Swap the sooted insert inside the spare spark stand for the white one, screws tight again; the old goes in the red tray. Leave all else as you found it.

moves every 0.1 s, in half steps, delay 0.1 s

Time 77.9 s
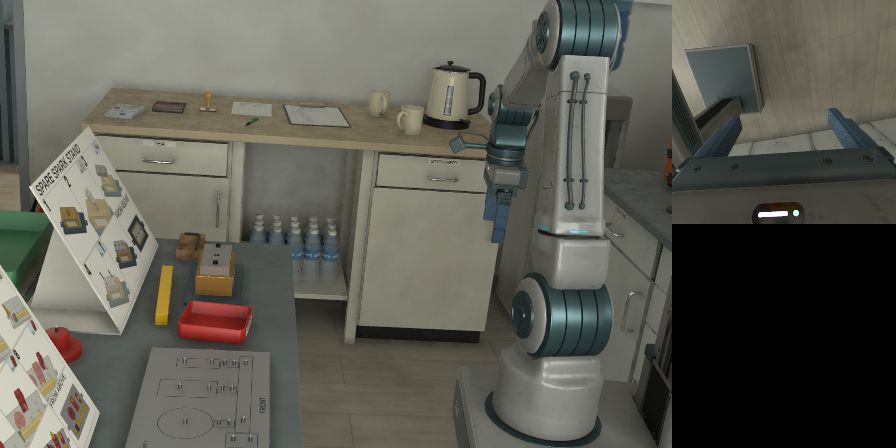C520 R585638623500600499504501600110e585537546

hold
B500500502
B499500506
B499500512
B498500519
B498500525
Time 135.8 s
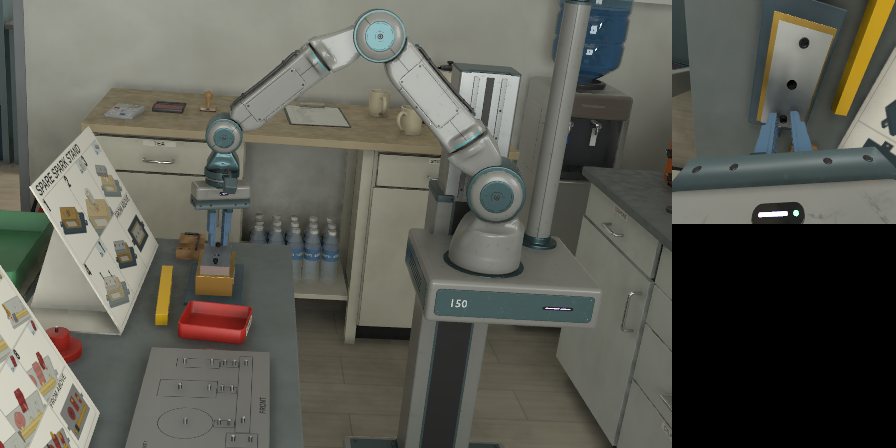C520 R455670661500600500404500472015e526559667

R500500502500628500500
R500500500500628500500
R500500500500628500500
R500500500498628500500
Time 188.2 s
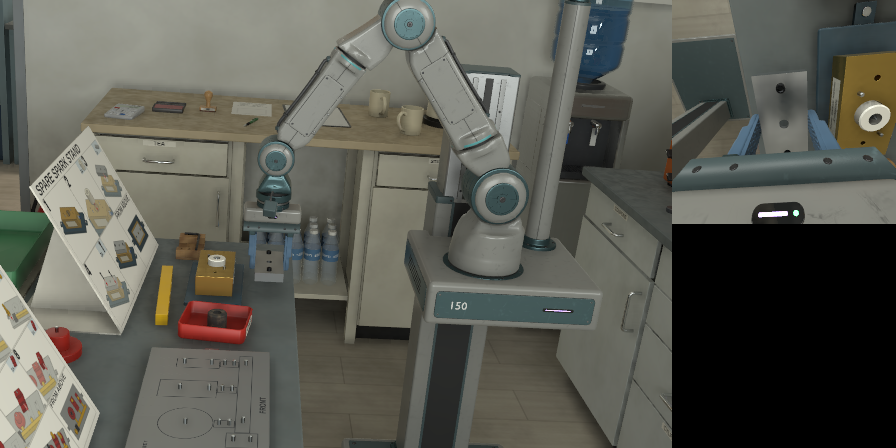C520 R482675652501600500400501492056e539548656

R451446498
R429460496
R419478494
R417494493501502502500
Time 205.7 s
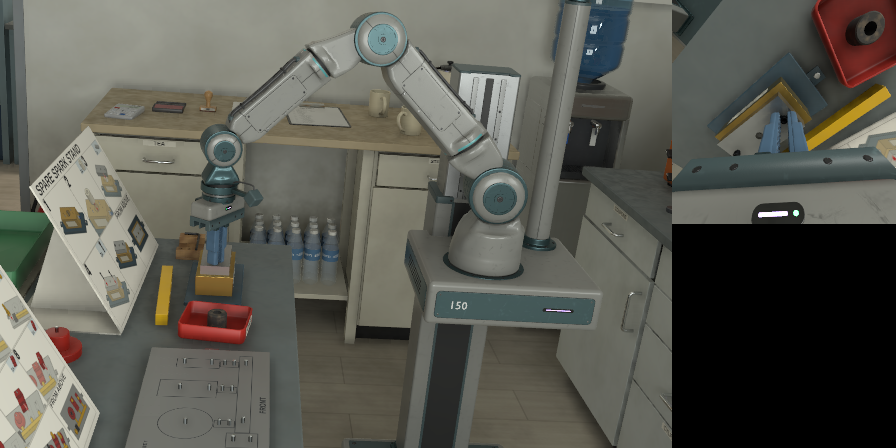C520 R457671640500600500441500420009e525560658

R500500498498628500500
R500500498500628500500
R500500500500628500500
R500500500500628500500
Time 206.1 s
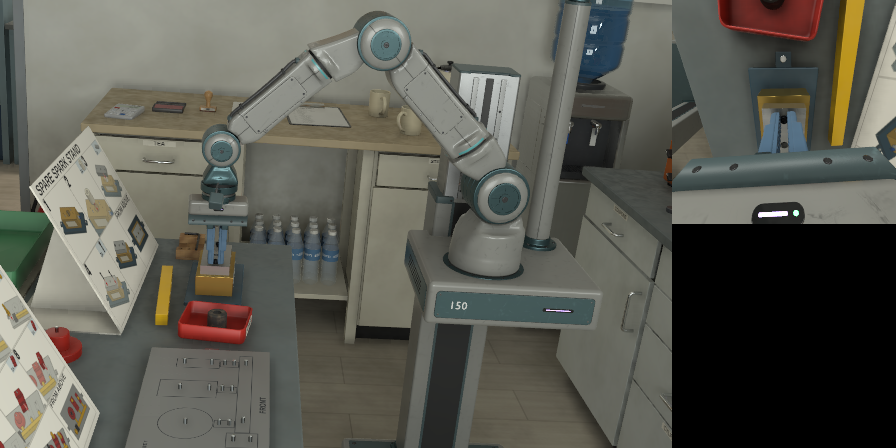C520 R457671640500600500400500507008e526559648

R500500500500628500500
R500500500500628500500
R500500500498628500500
R500500498498628500500
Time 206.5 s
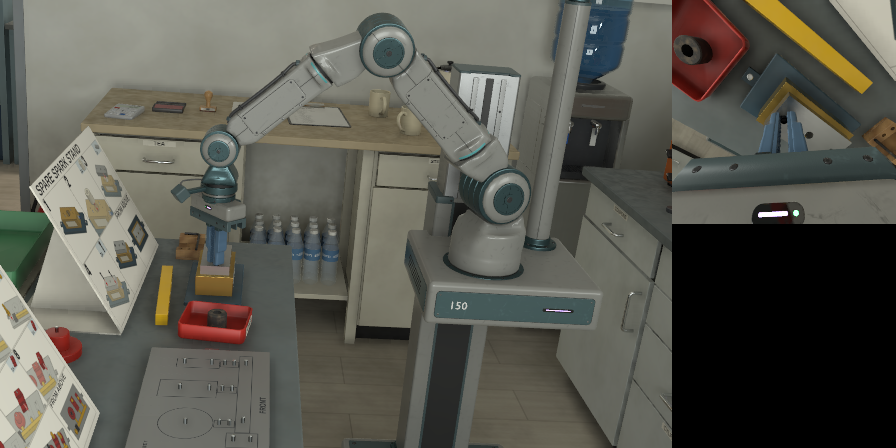C520 R457671640500600500444500583008e527560640

R500500498500628500500
R500500498500626500500
R500500498498626500500
R500500500498628500500
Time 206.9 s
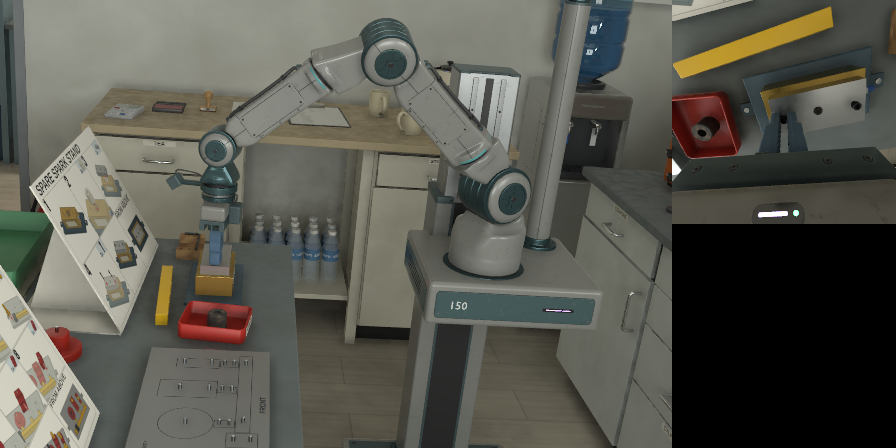C520 R457671640500600500518500598008e528562633

R500500500500628500500
R500500500500628500500
R500500500500628500500
R500500500500628500500
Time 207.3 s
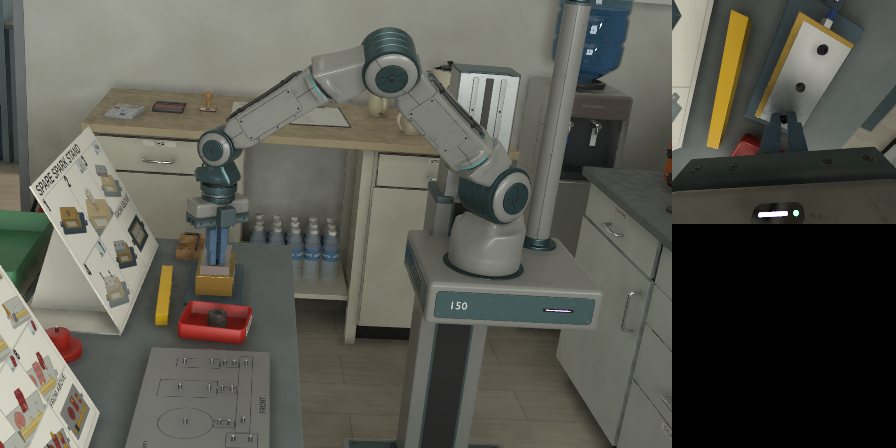C520 R457671640500600500593500537008e529566623

R500500500500628500500
R500500500500628502500
R500500500500628502500
R500500500500628500500
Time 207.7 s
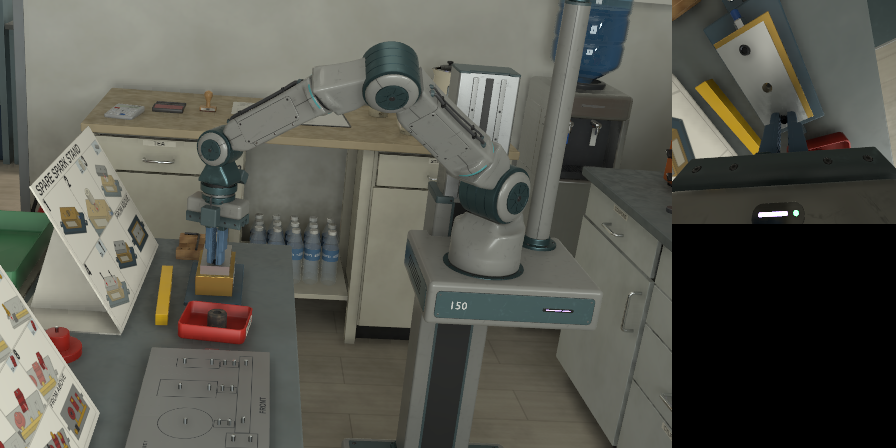C520 R457671640500600500587500450008e530571615

R500500500500618500500
R500500500500578500500
hold
hold
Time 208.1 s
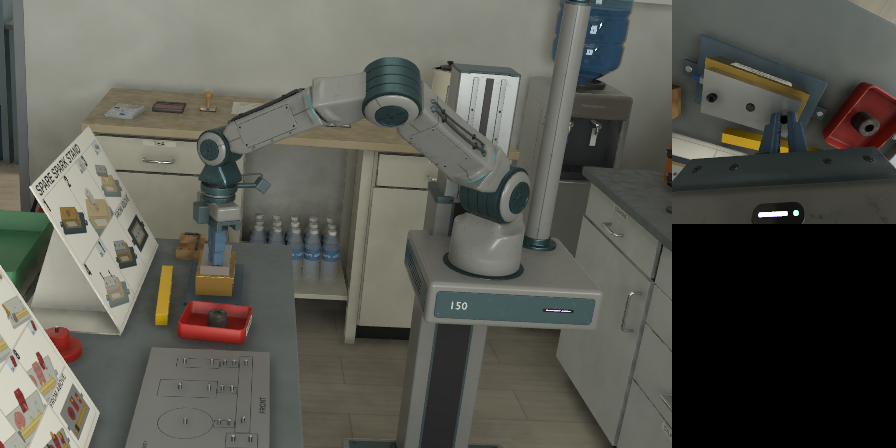C520 R457671640500600500546500411008e530575610

hold
R500500500500454500510
R500500500500408500507
R500500500500382500500
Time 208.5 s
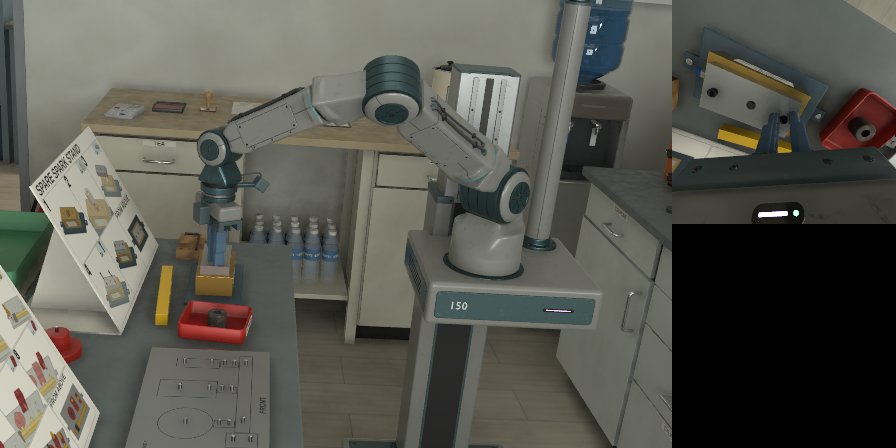C520 R457671640500600500570500429015e530573612

R500500500502380500500
R500500498502380500500
R500498500500380500500
R500498500500380500500
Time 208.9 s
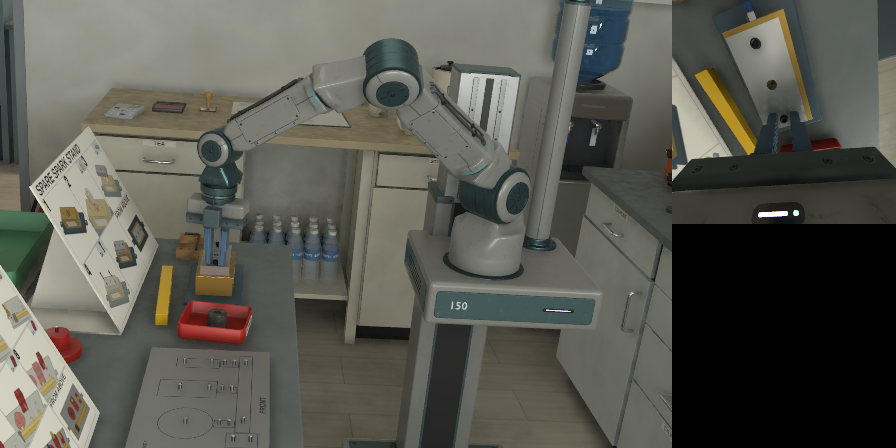C520 R457671639500600500600500505015e530567620

R500498500500380500500
R500500500500380500500
R502500500500380500500
R500500500500382500500
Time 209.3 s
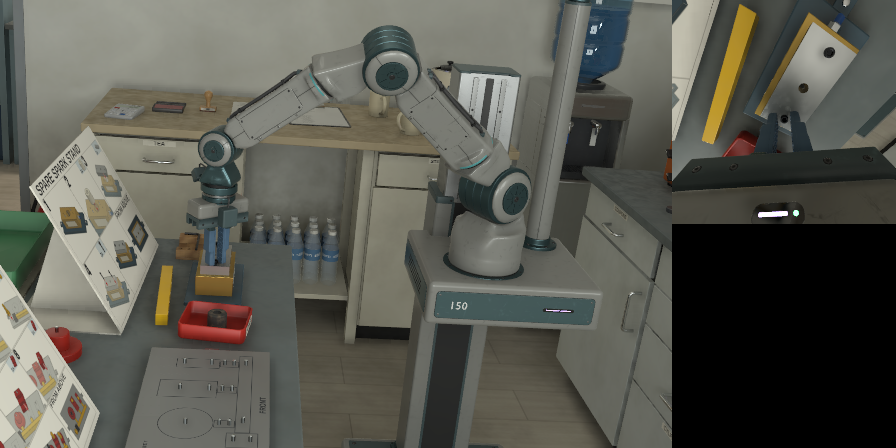C520 R457671640500600500563500578015e529563629

R502500500502382500500
R500500500502380500500
R500498500500380500500
R500498500500380500500
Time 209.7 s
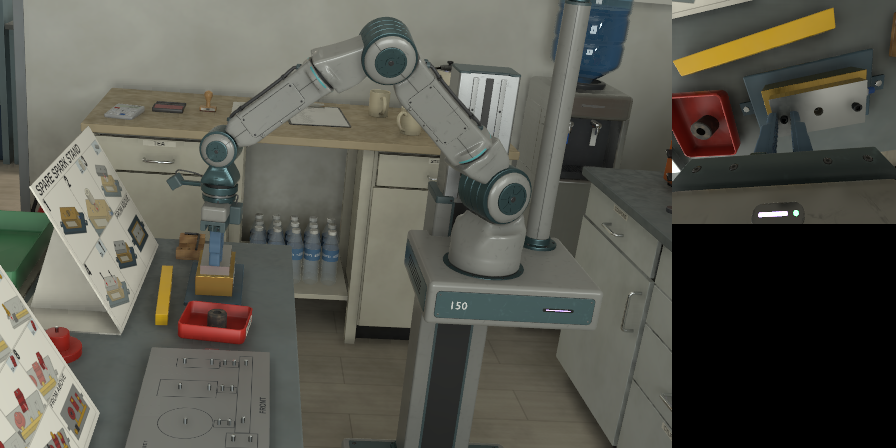C520 R457671640500600500494500600015e528561634

R500498500500380500500
R500500500502380500500
R500500500502382500500
R500500500502382500500
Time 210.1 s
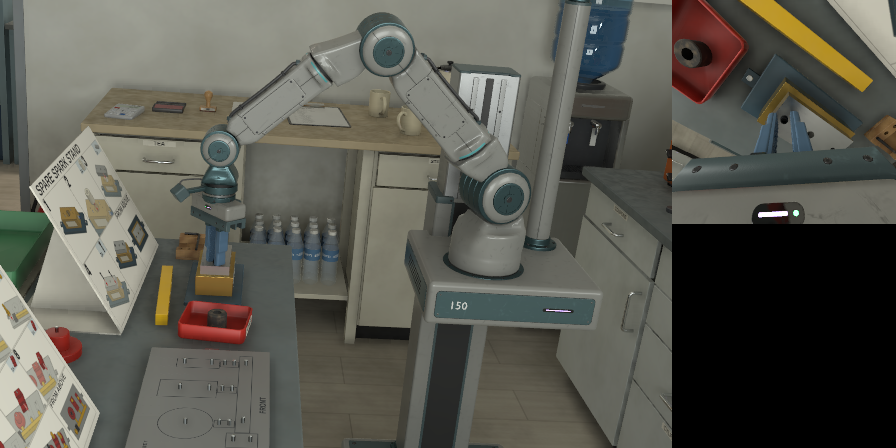C520 R457671640500600500422500562015e527560642

R502500500500380500500
R500500500500380500500
R500500500500380500500
R500500498502382500500
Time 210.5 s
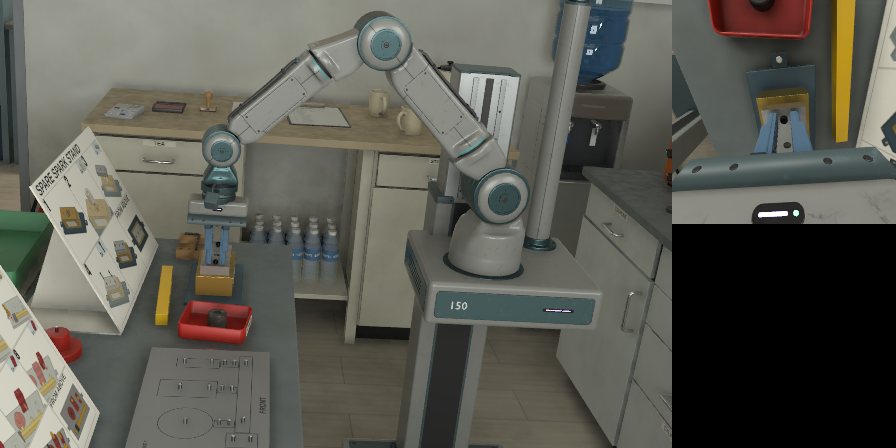C520 R457671640500600500404500473015e526559652

R500500500502382500500
R500500500500380500500
R500500500500388500500
R500500500500428500500
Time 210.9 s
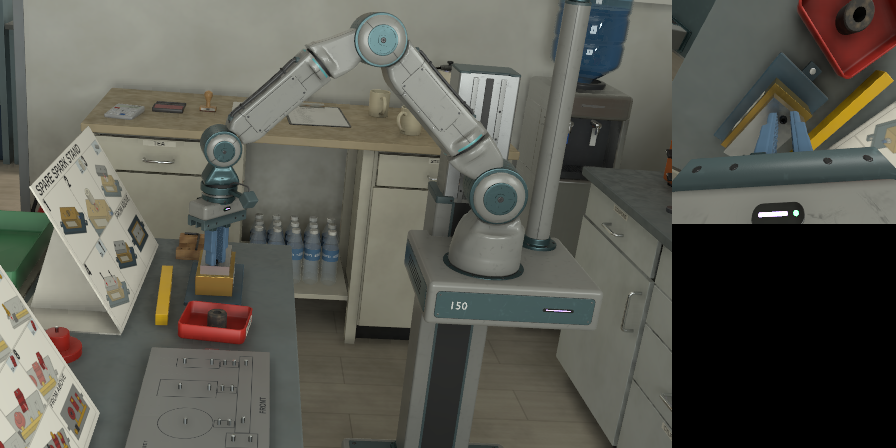C520 R457671640500600500446500416015e525560658

R502500499500470500500
hold
R500500500
hold
R500500502500528500485
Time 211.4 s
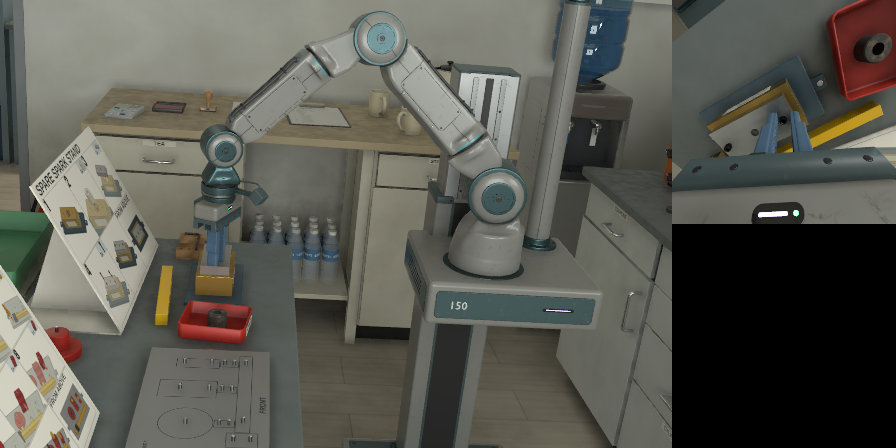C520 R457671639500600500466500406015e524560661

R500500500500574500500
R500500498500612500500
R500500498500626500500
R500500498498628500500
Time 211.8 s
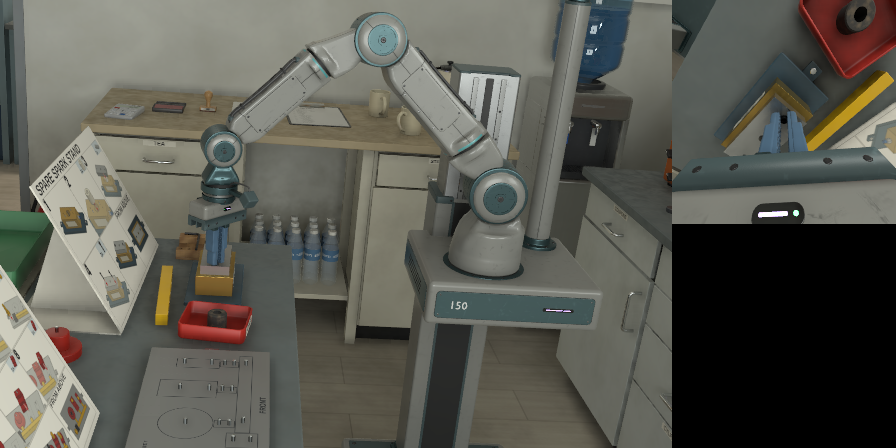C520 R457671640500600500422500437008e525559654

R500500498498628500500
R500500500500628500500
R500500500500628500500
R500500500500628500500
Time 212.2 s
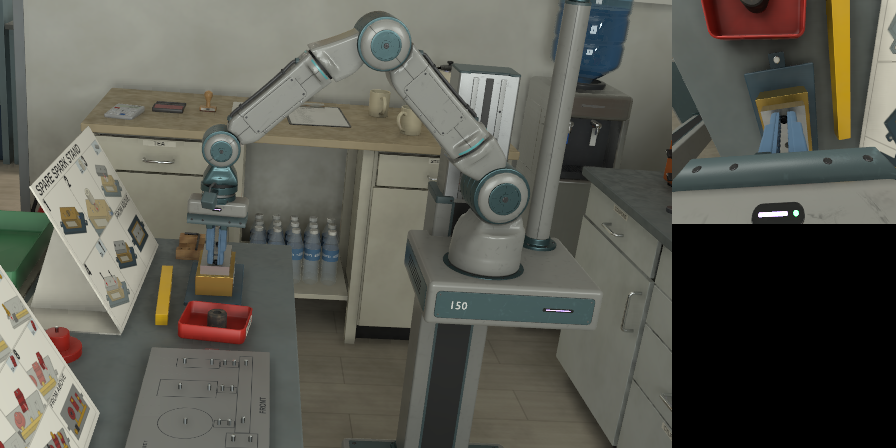C520 R457671640500600500401500511008e526559648

R500500498498628500500
R500500498498628500500
R500500498500628500500
R500500500500628500500
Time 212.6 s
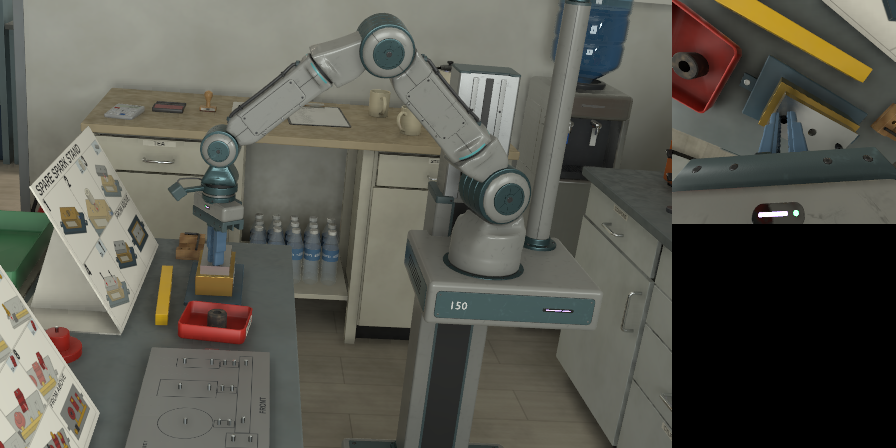C520 R457671640500600500457500590008e528560638

R500500500498628500500
R500500500498628500500
R500500500500628500500
R500500500500628500500
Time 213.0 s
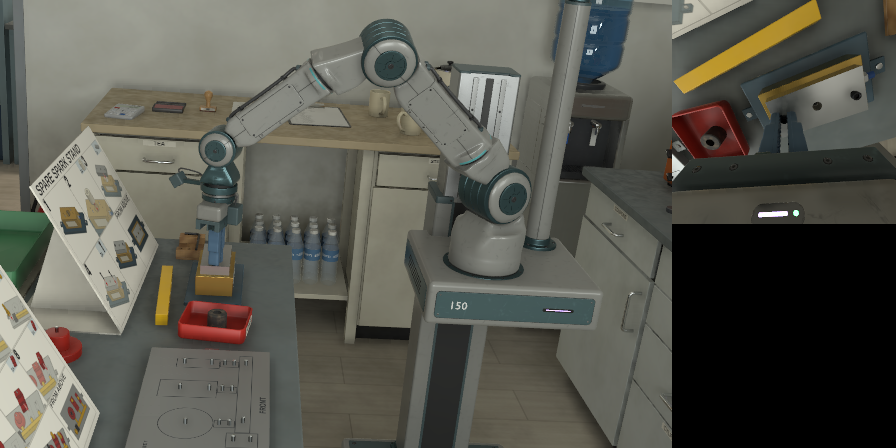C520 R457671640500600500533500594008e528562632

R500500500500626500500
R500500500500626500500
R500500500500628500500
R500500500500628500500
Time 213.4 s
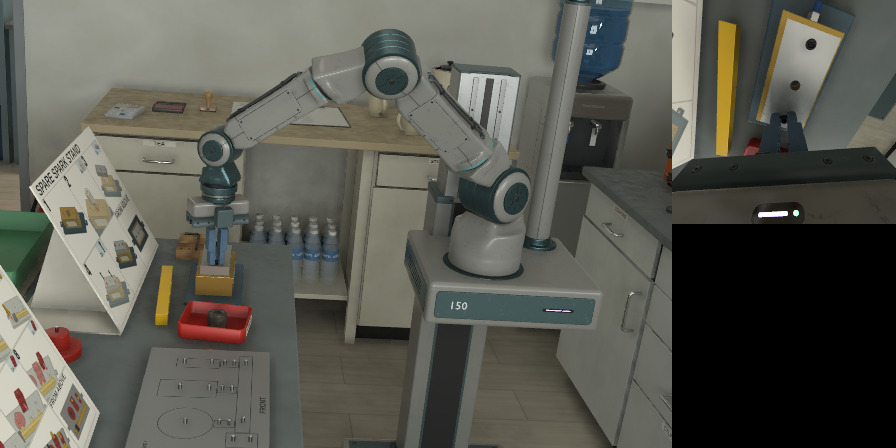C520 R457671640500600500597500523008e529567621

R500500500500628500500
R500500500500628500500e505532454
R500500500500628502500
R500500500500628500500
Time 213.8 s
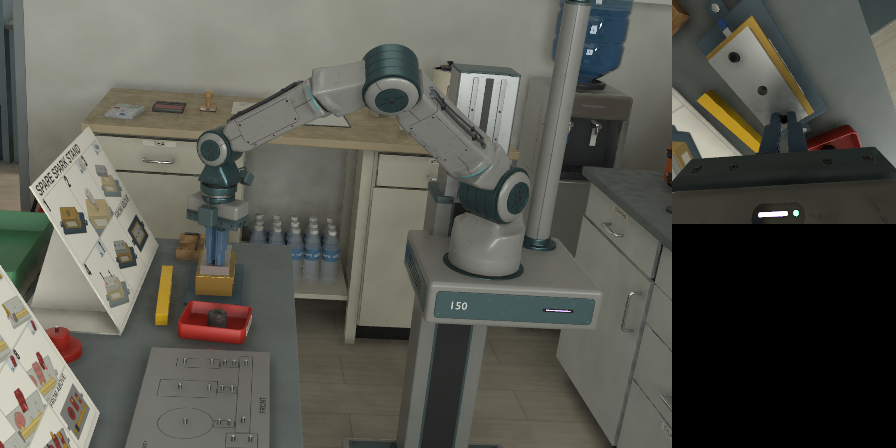C520 R457671640500600500585500447008e530571614

R500500500500628500500
R500500500500600500500
R500500500502554500500
hold
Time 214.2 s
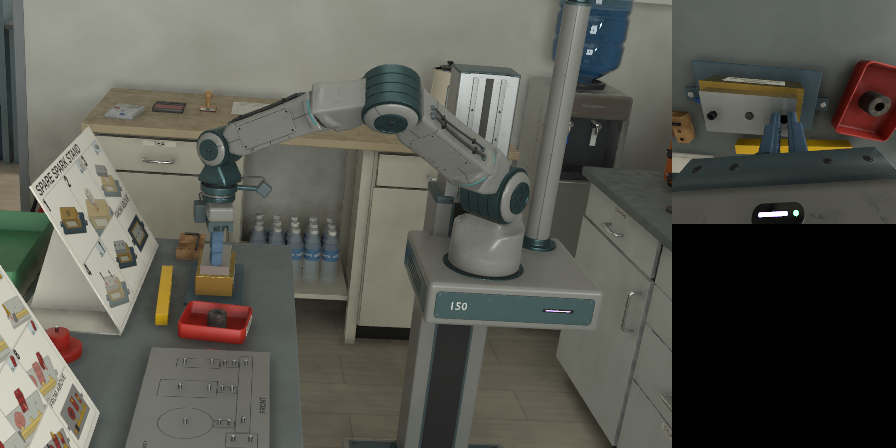C520 R457671640500600500513500401008e530578607

hold
hold
R500500500500450500510
R500500500500400500507
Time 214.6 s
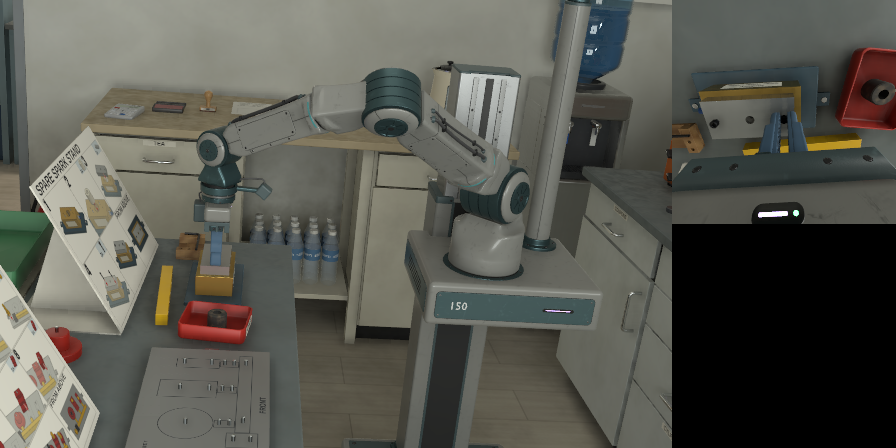C520 R457671640500600500510500401008e530578606

R502500500500374500500
R502500500500372500500
R500500500500372500500
R500498500500374500500e497474536
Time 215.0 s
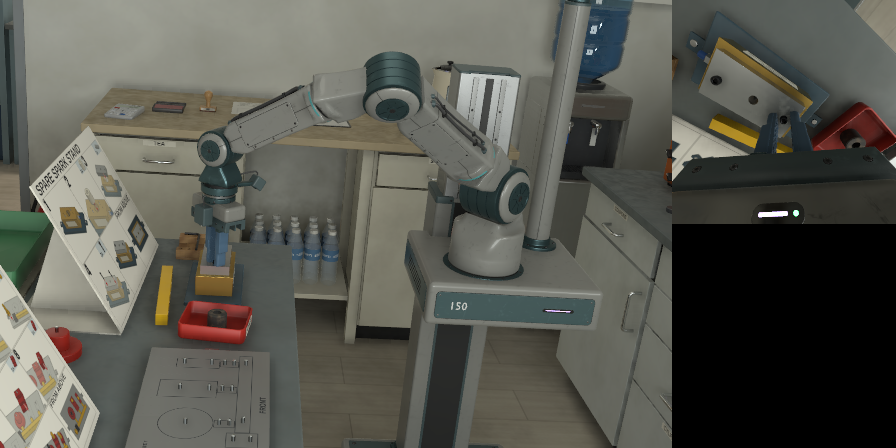C520 R457671639500600500577500436015e530572613

R500498500500374500500
R500500498500372500500
R500500502500372500500
R500500500500372500500
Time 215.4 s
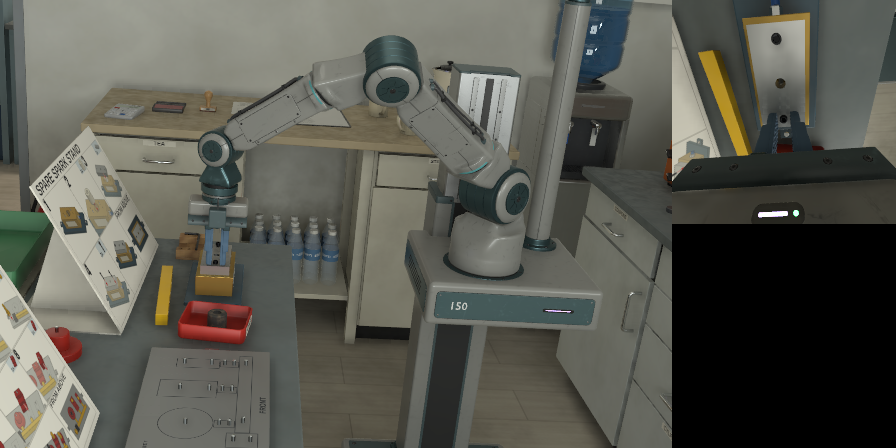C520 R457671639500600500598500519015e529567621

R500498500502374500500
R500498500502374500500
R500498500500374500500
R500500500500372500500
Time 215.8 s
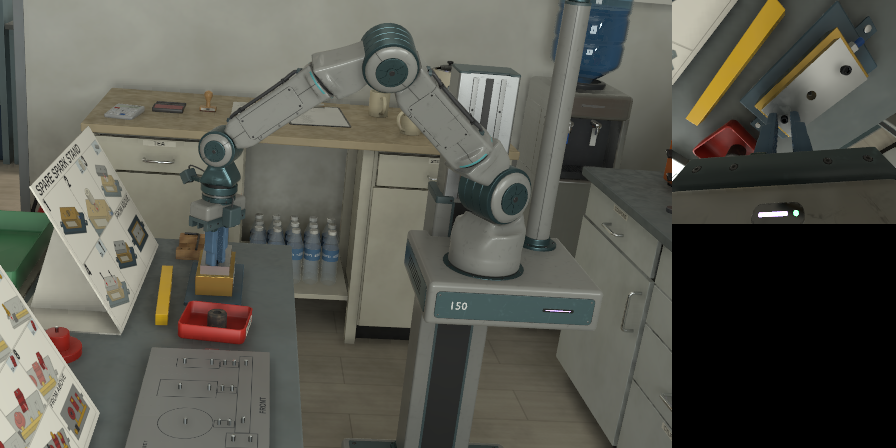C520 R457671640500600500537500593015e528562632

R500500500500372500500
R502500500502372500500
R500498500502374500500
R500500500502374500500
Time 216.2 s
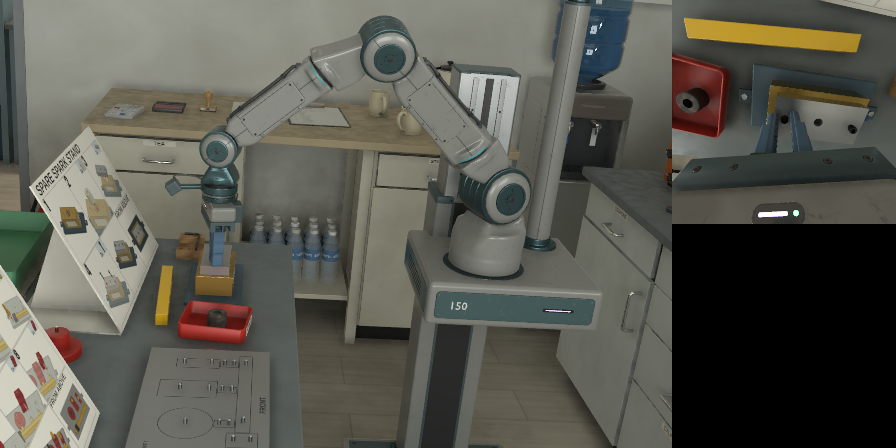C520 R457671640500600500450500587015e528560640

R500500500500374500500
R500500500500372500500
R500498500500372500500
R500500498502374500500
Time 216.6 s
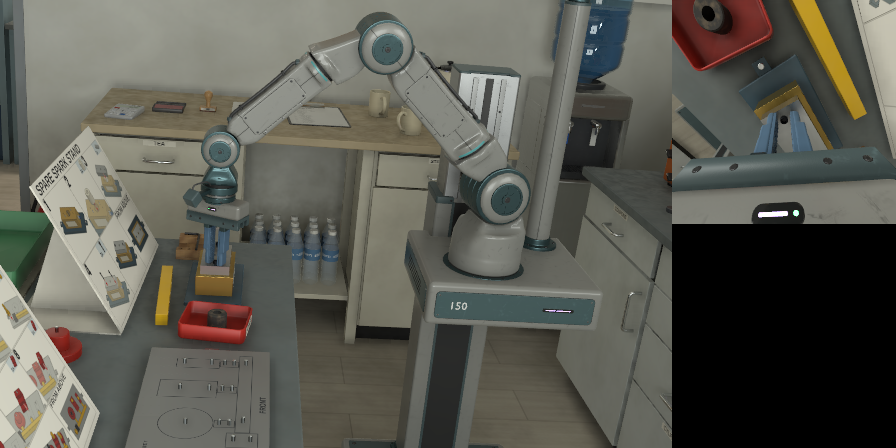C520 R457671640500600500404500527015e527559647

R500500500502374500500
R502500500502374500500
R500500500500372500500
R500500500500380500500
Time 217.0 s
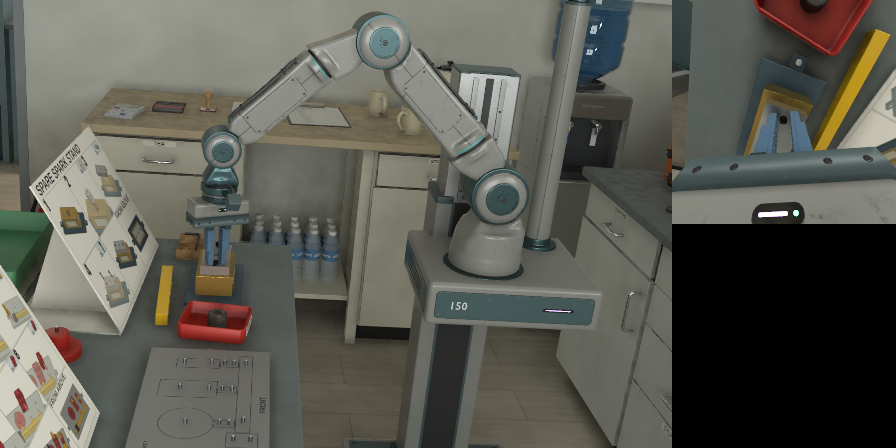C520 R457671640500600501426500433015e525559656

R500500500500422500500
hold
hold
R500500500
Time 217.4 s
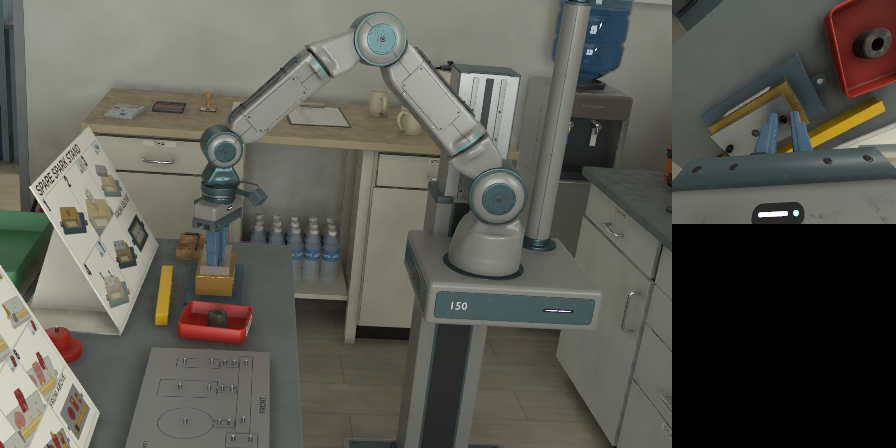C520 R457671639500600500463500407015e524560660

R500500500500500500500
R500500500500526500485
R500500500500574500500
R500500500498612500500
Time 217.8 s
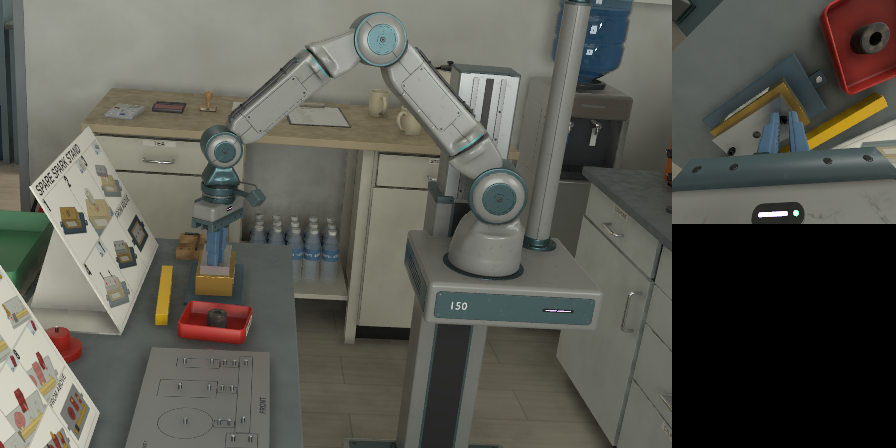C520 R457671640500600500444500417009e525560658

R500500500498626500500
R500500500500628500500
R500500500500628500500
R500500500500628500500
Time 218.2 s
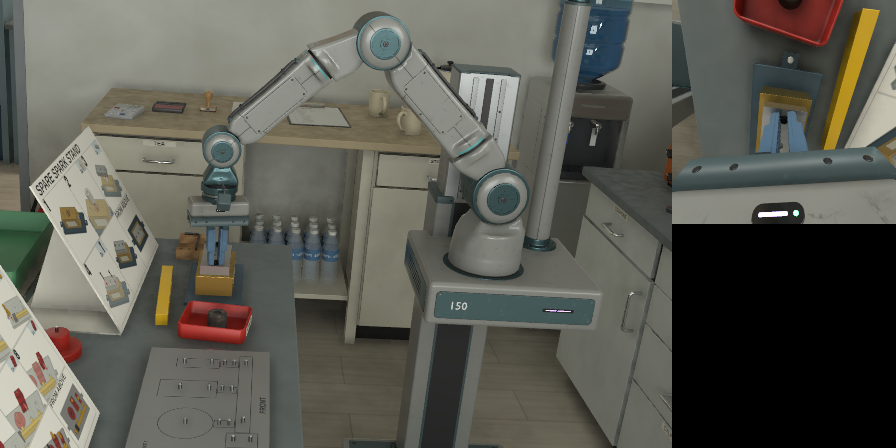C520 R457671640500600500402500480009e526559652

R500500500500628500500
R500500500500626500500
R500500500498626500500
R502500500498628500500
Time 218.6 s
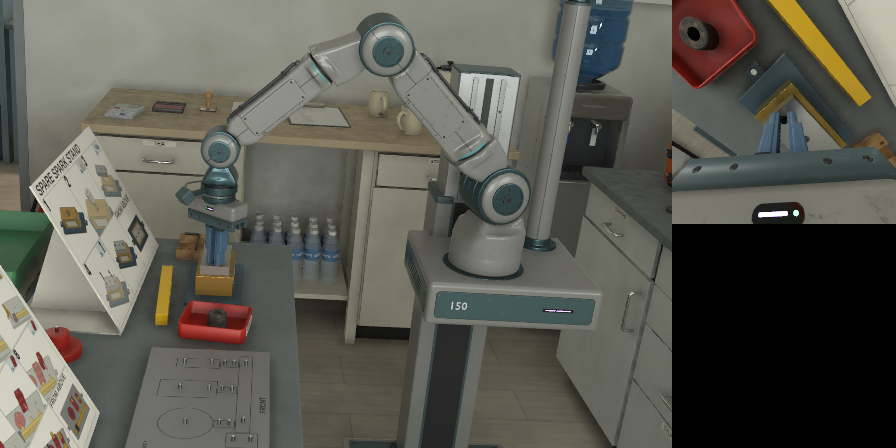C520 R457671640500600500431500572009e527560641

R502500500498628500500
R502500500500628498500
R502500500499626498500
R502500499498626500500
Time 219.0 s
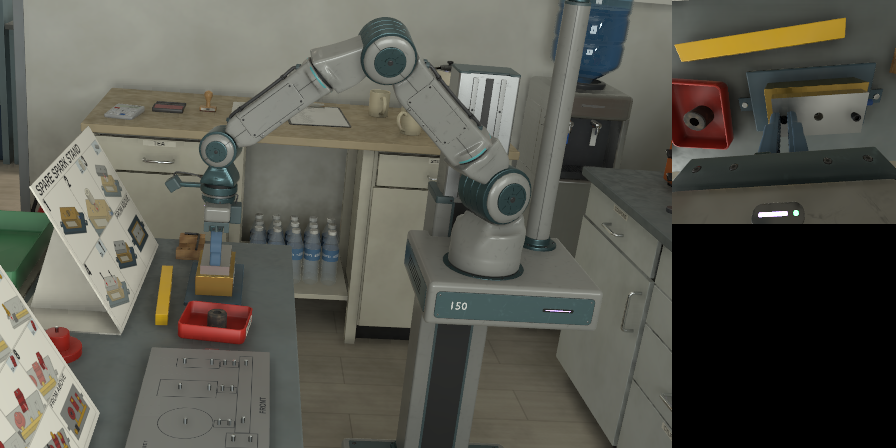C520 R457671640500600500513500599009e528562633

R502500499500628500500
R502500499500628500500
R502500499498628500500
R502500499498626500500
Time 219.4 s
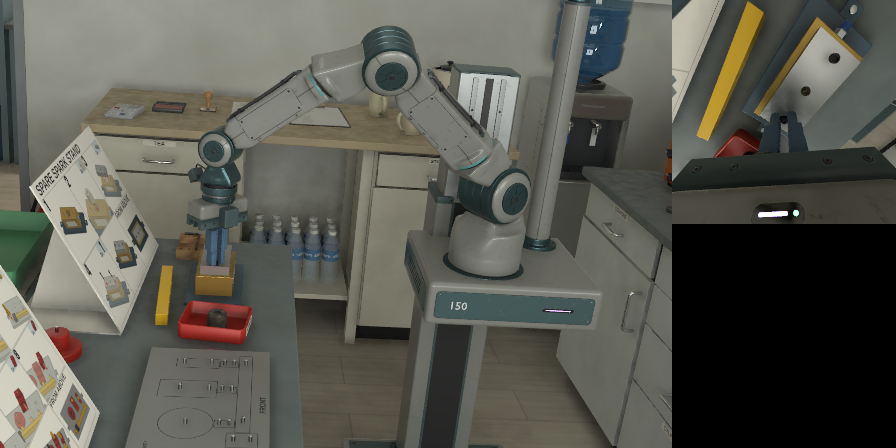C520 R457671640500600500579500561009e529564626

R500500500500628500500
R500500500500628500500
R500500500500628500500
R501500502500628500500
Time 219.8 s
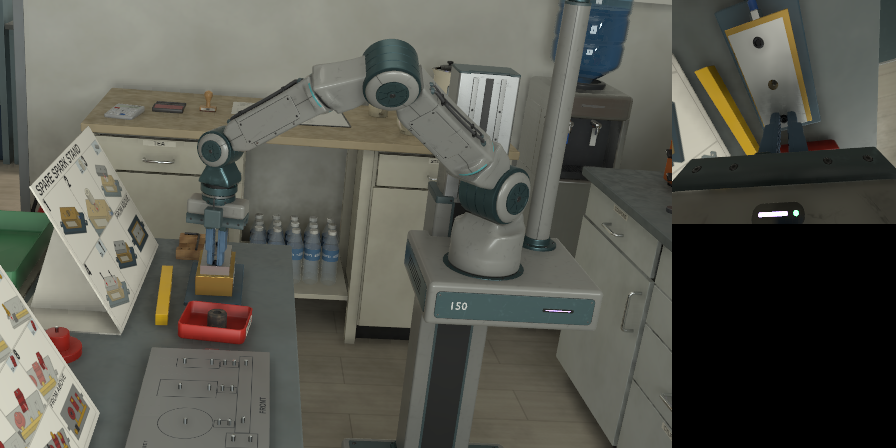C520 R457671639500600500594500466009e530570616

R501500502500628500500
R502502500500628500500
R502502500500628500500
R500502500500602500500
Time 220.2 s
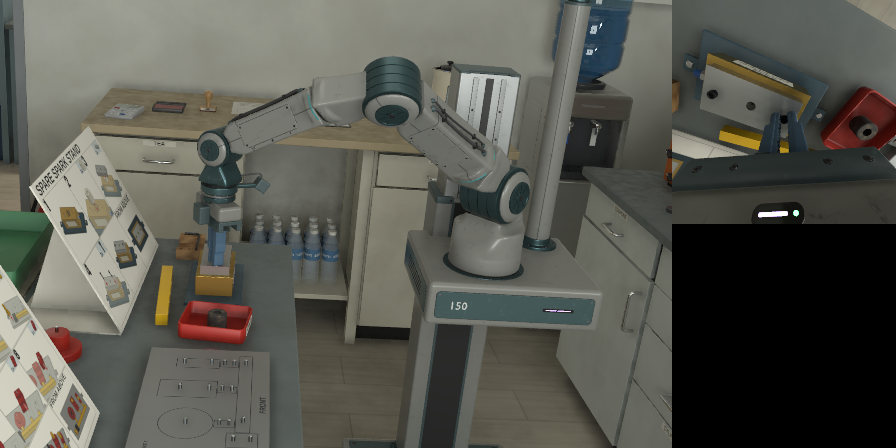C520 R457671640500600500543500410009e530574610

R500502500500556500500
hold
hold
hold
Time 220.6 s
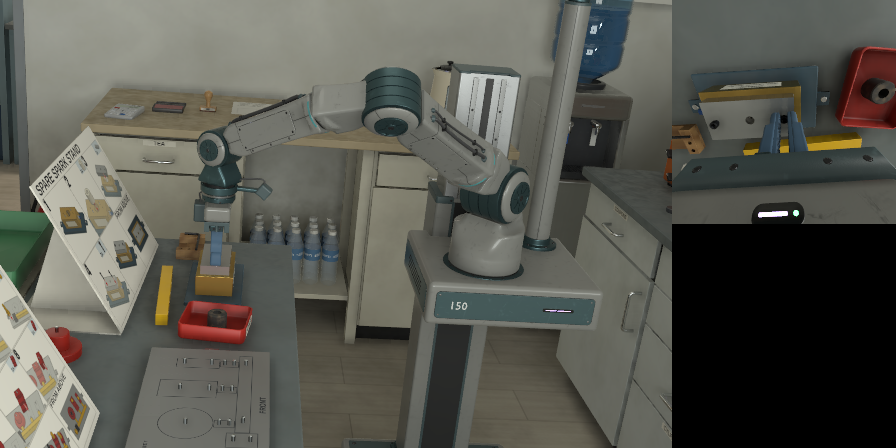C520 R457671640500600500509500400009e530578606

R500500500500460500510e501494504
R500496500500420500500
R500492500500392500500
R500488500500384500500
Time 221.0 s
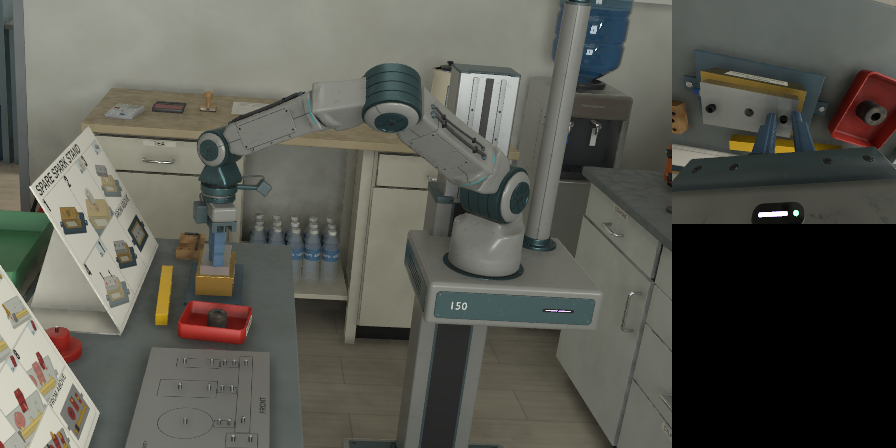C520 R457671640500600500543500410019e530577608

R500486500500380500500
R500484502500378500500
R500484508500378500500
R499486514500378500500
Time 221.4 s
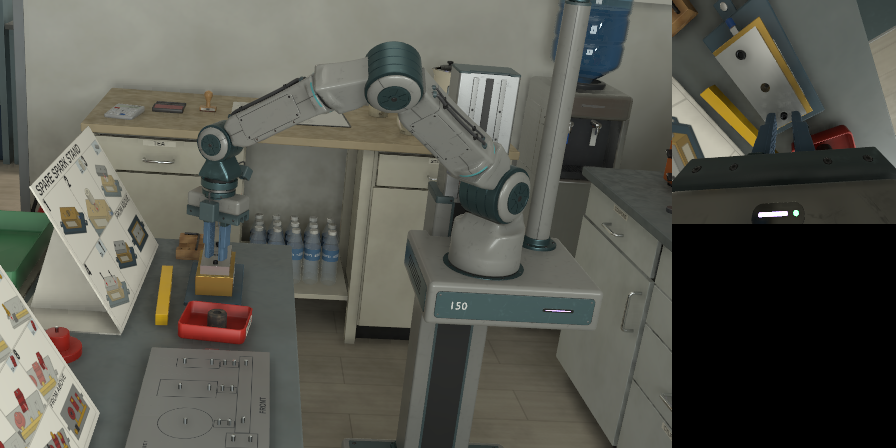C520 R457668640500600500598500482019e531568618

R499492520500378500500
R498496526500378500500
R498498531502378500500
R497498534502378500500
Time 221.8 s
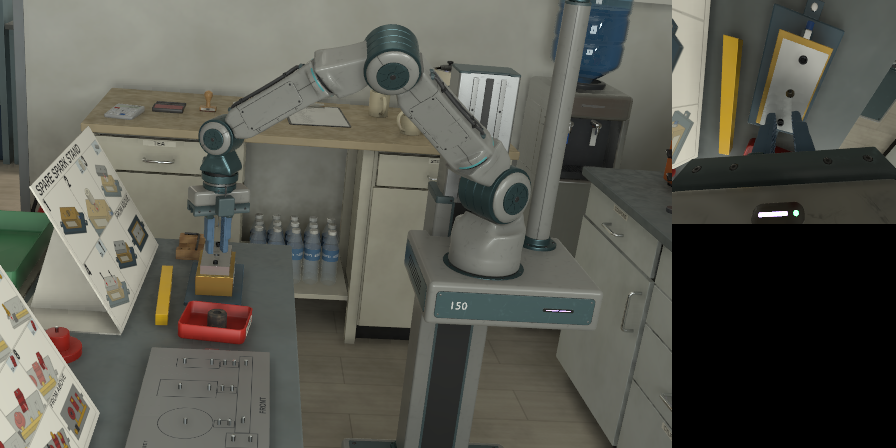C520 R457667644500600500584500554019e530564626

R497500534500378500500
R497500536500378500500
R497500536500380500500
R497498534502380500500
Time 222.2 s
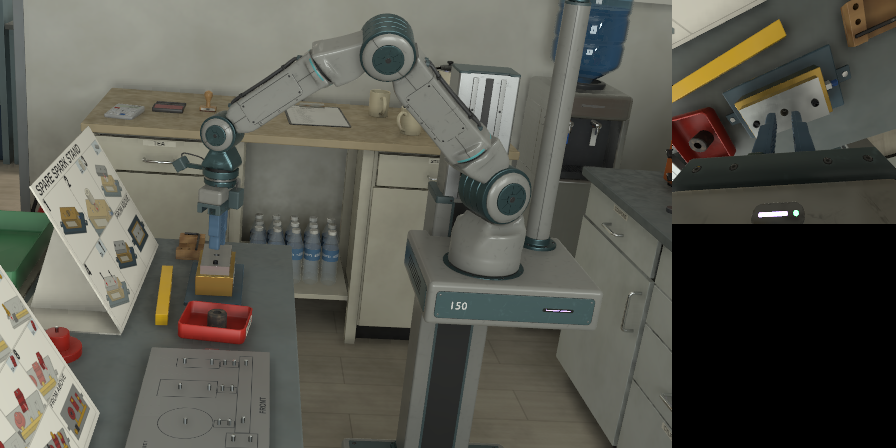C520 R456667652500600500504500600019e528559640

R498500532502378500500
R498500531502378500500
R499500529500378500500
R499502527500378498500
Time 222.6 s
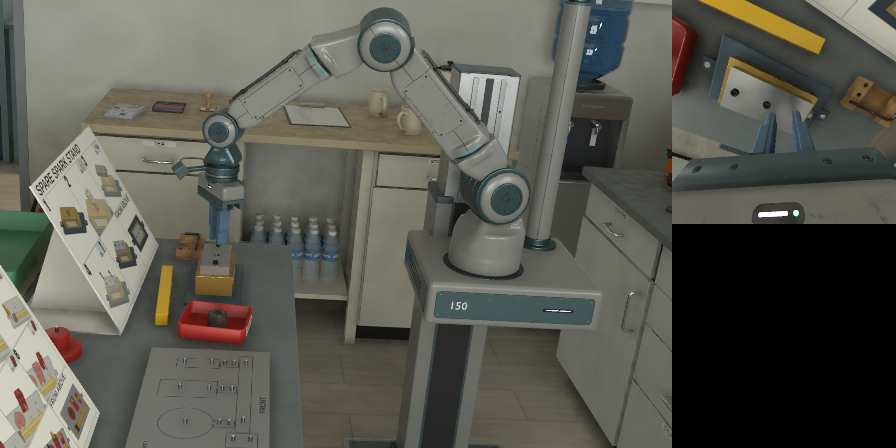C520 R456667658500600500435500576019e527558648

R499508518502378500500
R499512512502378500500
R499512504500378500500
R500510502500382500500
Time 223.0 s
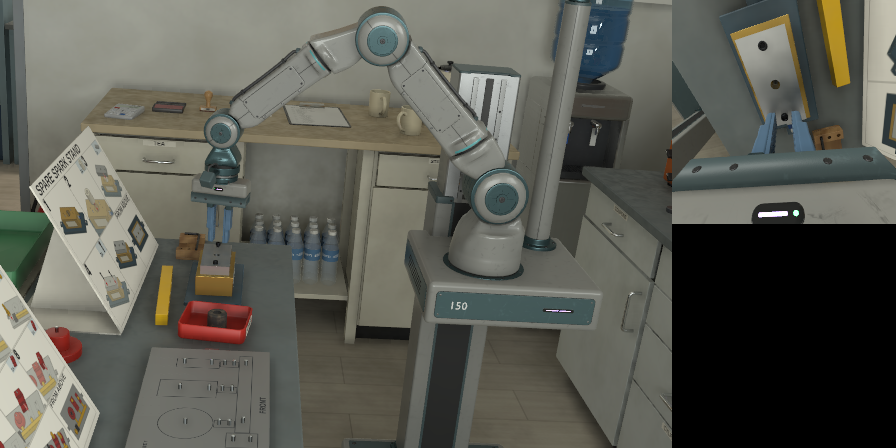C520 R456668661500600500400500501019e527558657

R500510500500392500500
R500510500502408500500
R500506500500442500500
hold
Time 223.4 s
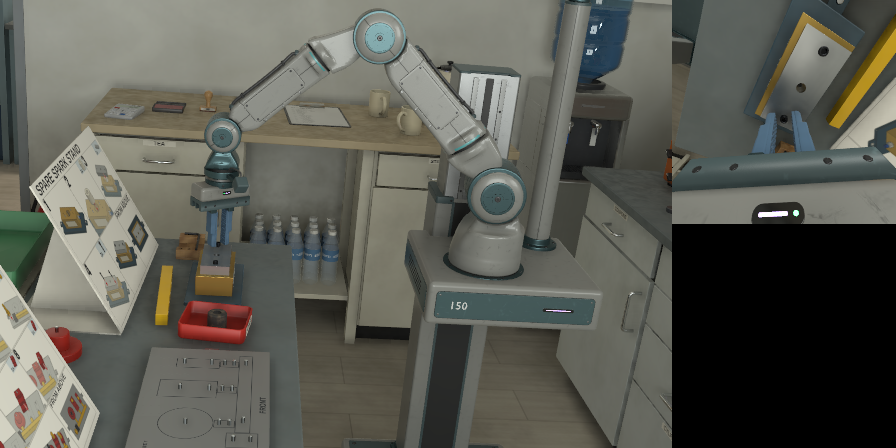C520 R455671661500600500426500433019e525559665

hold
hold
hold
R500500500500500500481
hold
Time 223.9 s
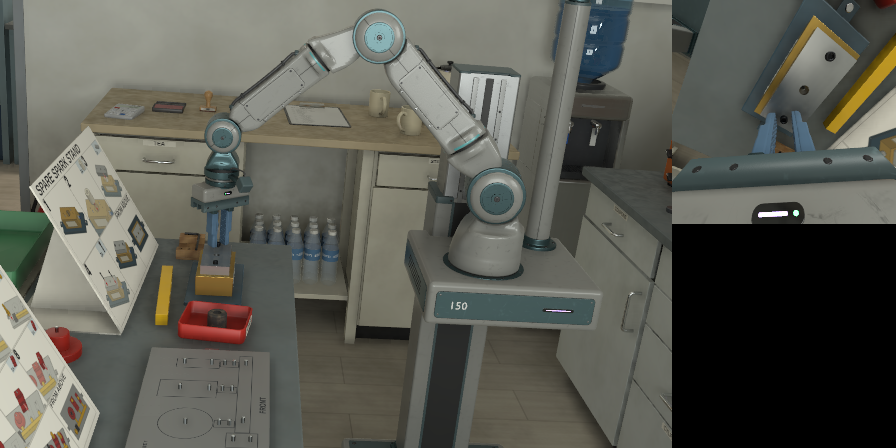C520 R455670662500600500427500432019e526559665

hold
hold
R500500500500526500500
R500500500500574500500
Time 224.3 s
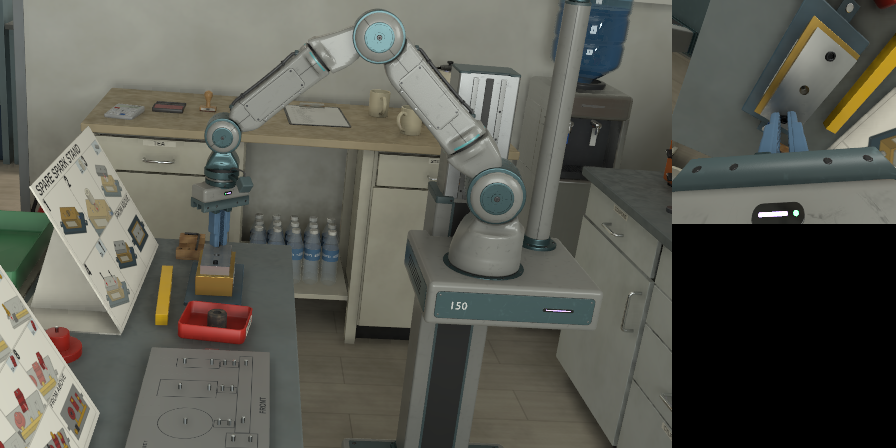C520 R455670662500600500426500433009e525559665

R500500500500612500500
R500500500500626500500
R500500500500628500500
R500500500500628500500
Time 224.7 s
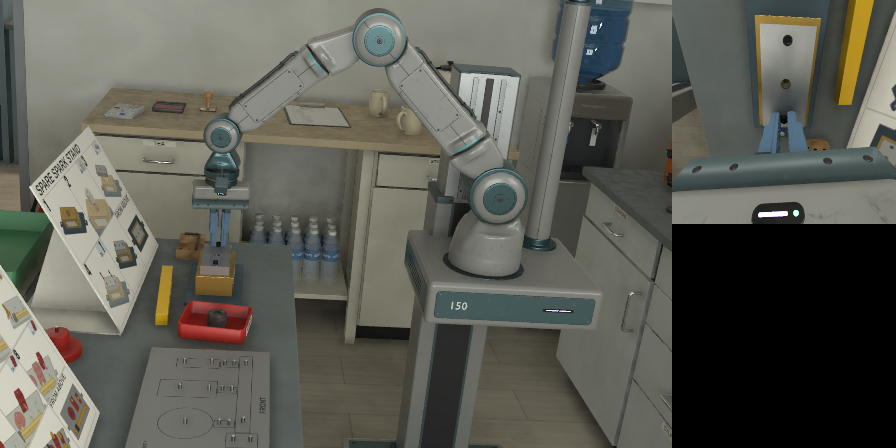C520 R455670662500600500400500491009e525559659

R500500500500628500500
R500500500498628500500
R500502500498628500500
R500502500500628500500
